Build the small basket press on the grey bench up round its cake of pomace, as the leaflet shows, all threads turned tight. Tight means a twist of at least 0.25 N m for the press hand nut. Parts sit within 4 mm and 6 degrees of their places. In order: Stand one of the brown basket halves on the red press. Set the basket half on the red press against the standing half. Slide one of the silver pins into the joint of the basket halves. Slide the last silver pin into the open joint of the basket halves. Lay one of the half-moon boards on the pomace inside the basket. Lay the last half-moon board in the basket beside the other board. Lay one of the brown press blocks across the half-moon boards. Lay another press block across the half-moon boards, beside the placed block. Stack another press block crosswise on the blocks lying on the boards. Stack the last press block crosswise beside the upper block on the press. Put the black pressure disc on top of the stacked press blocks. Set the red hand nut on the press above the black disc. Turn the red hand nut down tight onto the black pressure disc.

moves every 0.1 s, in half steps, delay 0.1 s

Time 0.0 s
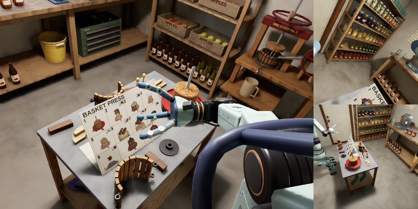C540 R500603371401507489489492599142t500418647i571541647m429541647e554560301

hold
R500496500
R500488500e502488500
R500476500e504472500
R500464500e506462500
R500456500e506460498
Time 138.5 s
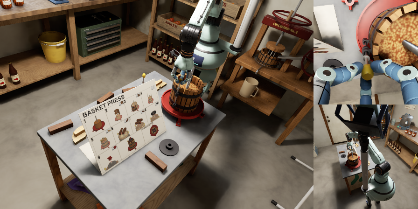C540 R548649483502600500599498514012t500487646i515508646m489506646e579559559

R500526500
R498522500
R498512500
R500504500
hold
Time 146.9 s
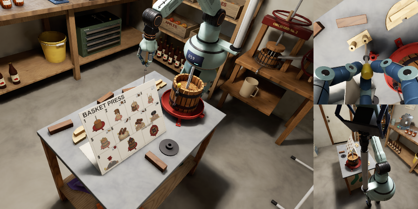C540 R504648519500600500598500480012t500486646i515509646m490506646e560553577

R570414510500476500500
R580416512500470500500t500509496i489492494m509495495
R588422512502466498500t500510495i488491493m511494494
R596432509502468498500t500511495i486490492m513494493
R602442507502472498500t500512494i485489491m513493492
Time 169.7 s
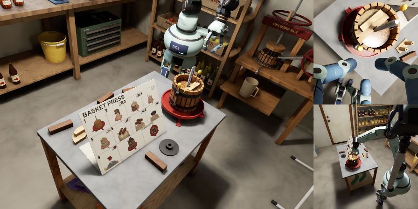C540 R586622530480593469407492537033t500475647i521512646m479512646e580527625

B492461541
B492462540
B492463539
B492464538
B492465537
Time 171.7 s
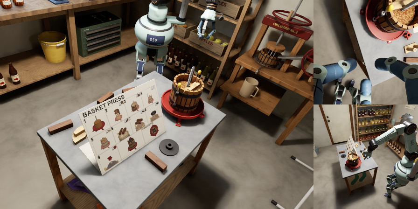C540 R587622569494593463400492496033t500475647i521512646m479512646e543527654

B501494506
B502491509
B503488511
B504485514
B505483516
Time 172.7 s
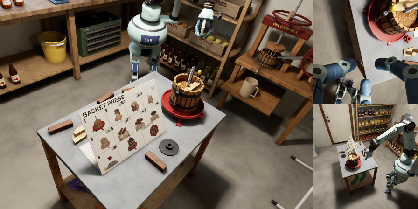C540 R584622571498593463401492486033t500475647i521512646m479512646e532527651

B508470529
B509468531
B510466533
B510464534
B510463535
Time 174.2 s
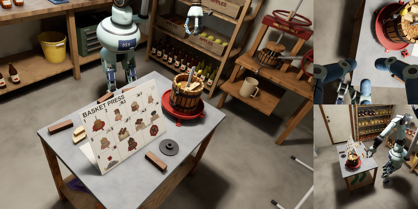C540 R572622576512593465415492449033t500475647i521512646m479512646e492527629

B510466533
B510467532
B509468531
B508469530
B508471528
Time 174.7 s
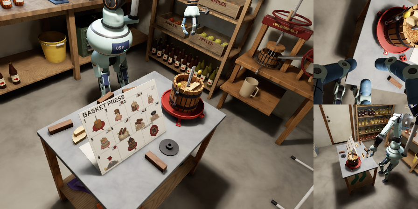C540 R568622576517593467422492438033t500475647i521512646m479512646e482527619

B507474525
B506477522
B506479521
B505481519
B504483516
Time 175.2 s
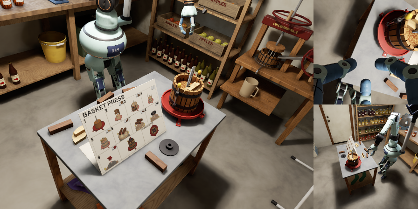C540 R564622576520593469428492431033t500475647i521512646m479512646e475527611

B504486513
B503489510
B502492508
B501495505
hold
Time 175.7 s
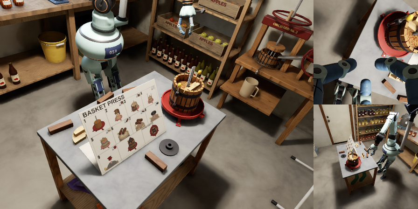C540 R563622575521593470431492428033t500475647i521512646m479512646e472527606

hold
hold
R479502477
R455504447
R436502426500498496500
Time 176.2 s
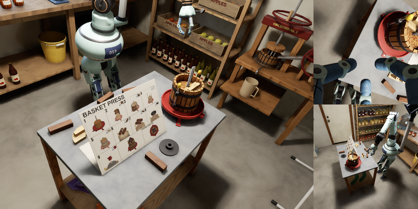C540 R561622574521593470432492427033t500475647i521512646m479512646e470526605

R428500414500498494500
R424500408500496492500
R423498406500494490500
R425496406496490492500
R423496402492486496500
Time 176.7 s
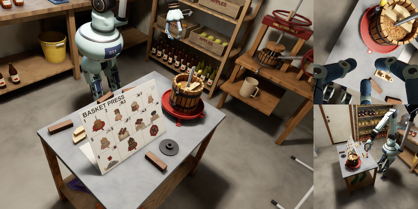C540 R542622551529591471434497425033t500475647i521512646m479512646e456521601

R425496404488482500500
R427496406484478502500
R427496406478474509500
R425496404470472513500
R425496404468470515500
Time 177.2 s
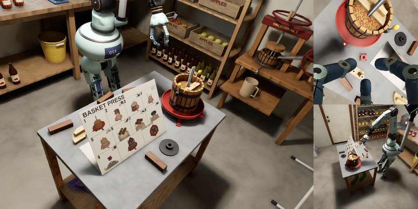C540 R521621524534587465449486415033t500476647i521512646m479512646e448520598

R427496406468470519500
R427496404469472525500
R427498404473472529500
R427502404477470531500
R425510406479470533500
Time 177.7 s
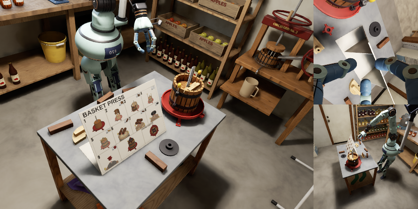C540 R500619497529582450479455413033t500476647i521512646m479512646e446521591

R426520408479468533500
R424532410481468535500
R426544416485470536500
R428554422493468538500
R430564428503468542500
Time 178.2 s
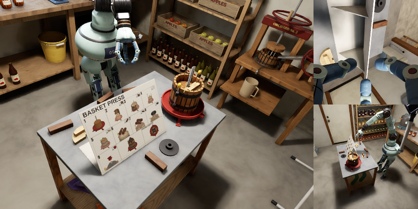C540 R478626472519580444520441422033t500476647i521512646m479512646e446527576

R432574432509470544500
R436582438513472544500
R436588444515472542500
R441594452515474538500
R443598455515478534500
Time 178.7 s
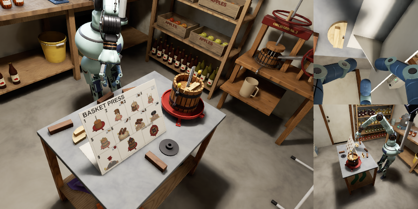C540 R459647454501589455561464430033t500476647i521512646m479512646e446543553

R445600457515484528500
R447600459517490522500
R447598461514496516500
R451590463512500510500
R459578469508502506500
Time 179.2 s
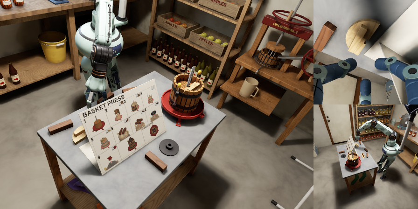C540 R443674443485594469576491436033t500476647i521512646m479512646e444567534

R467568477
R476556483
R482544488
R492524494
hold
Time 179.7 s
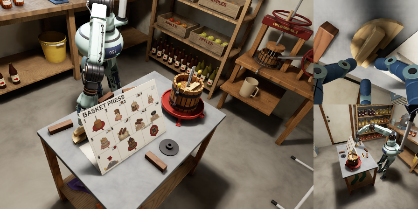C540 R434692437482594473575495435033t500476647i521512646m479512646e441585527

R502500500
hold
R500502500t500497500i502501500m498501500
R500506498
R500510496500498500500t500498500
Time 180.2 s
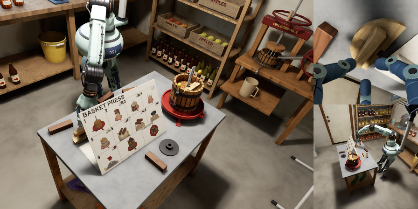C540 R434693437482594472576495435035t500474647i522513647m478513646e441586526

R500512496
R500512496
R500512498
R502514498
R502516496498498500500
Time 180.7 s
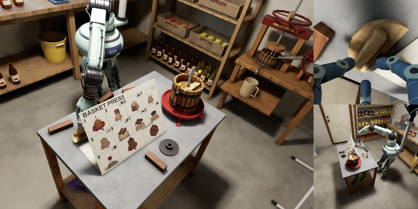C540 R434696436482594472576495435037t500473647i523513647m477513646e440589525

R500518496
R500522498
R500526498
R500526498
R500524500
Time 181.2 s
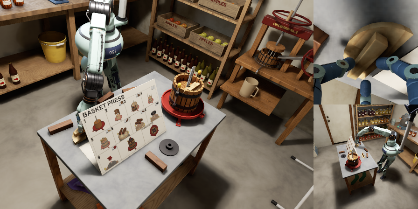C540 R434702435482594471577495436038t500473647i523513647m477513646e440594525

R500516500
hold
hold
R500502500t500505500i497499501m504498500
hold
Rt500505500i497498500
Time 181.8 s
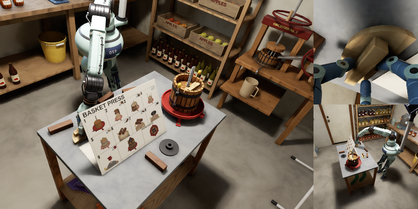C540 R434705435482594471577495436036t500474647i522513646m477513646e440597524

Rt500499499i496497500m504498500
Rt500498500i496497500m504498500
hold
Ri496497500m504497500
Ri496497500m504497500
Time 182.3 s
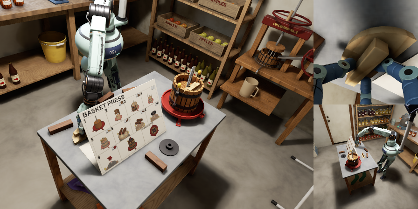C540 R434705435482594471577495436027t500475647i517510647m483510646e441597524

Ri495497500m504497500
Ri500500499m504497500
Rm505497500
Ri502501500m505497500
Rm506496499
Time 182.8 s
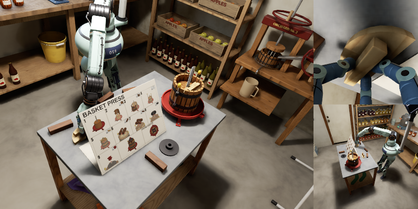C540 R434705435482594471577495436022t500474647i514508646m488508647e441597524

Rt500503499i499499500m503497498
Rt500508497i493496496m507495495
Rt500512495i488493493m511492492
Rt500513495i488493493m512491492
Ri493494496m509490493
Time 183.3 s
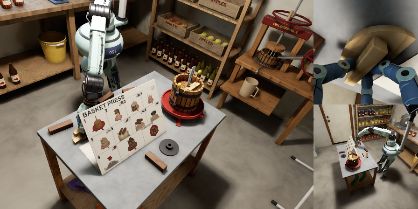C540 R434705435482594471577495436015t500475646i510507644m493507646e441597524

Ri496495498m507489494
Ri497495498m506489494
hold
R500496500i497494497m505488494
R500474500
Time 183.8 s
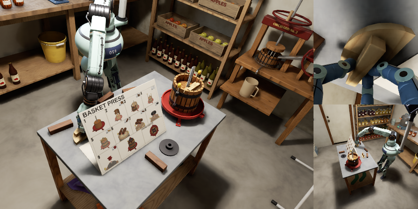C540 R434705435482594471577495436013t500475646i508506644m495507645e441597524

R502448502
R512440510i498495498m504488495
R527442521
R547436535
R565426548
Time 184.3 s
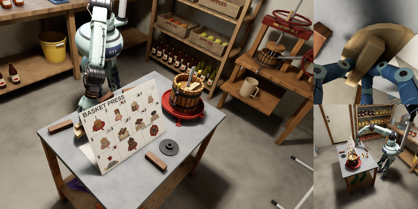C540 R437693437482594471577494436013t500475647i508505643m494506645e442586527

R576424556
R580426560i499495499m503487495
R580430562
R582428564500500500500
R582430564498500498500
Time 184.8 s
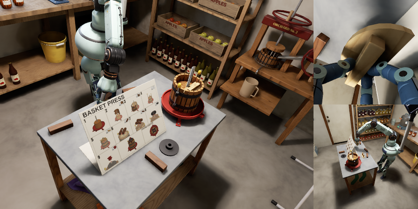C540 R458673452483594470577494436013t500474647i508505644m494505645e453563539

R582432566498502498500
R582436568498502500500t500514494i501495499m503488495
R584438570498502500500
R584440570498502500500
R582442570498502498500
